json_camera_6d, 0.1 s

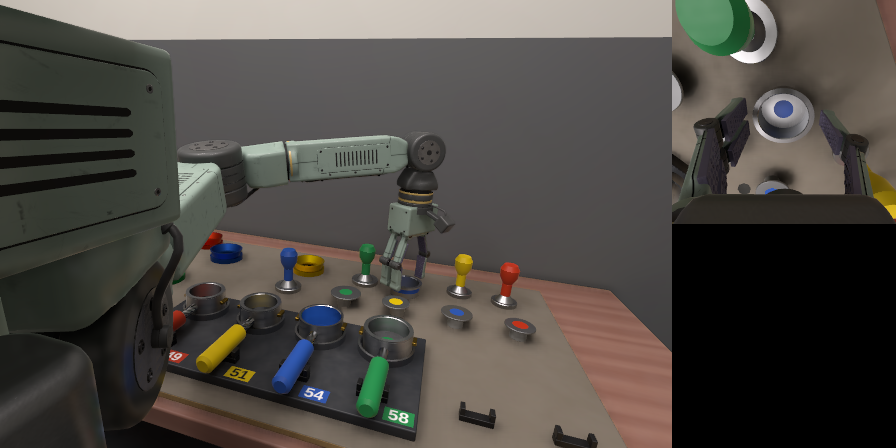R 140 105 725, -6 96 27, 78 -13 61, 76. Base. Camera 336, 6 -96 -27
{"arm": {"position": [0.140, 0.105, 0.725], "rotation": [-0.623, -0.247, 0.742, 0.780, -0.127, 0.613], "gripper": 0.076}, "base": [0.000, 0.000, 0.000]}

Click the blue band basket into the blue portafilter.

{"arm": {"position": [0.141, 0.104, 0.725], "rotation": [-0.623, -0.247, 0.743, 0.780, -0.127, 0.612], "gripper": 0.059}, "base": [0.000, 0.000, 0.000]}
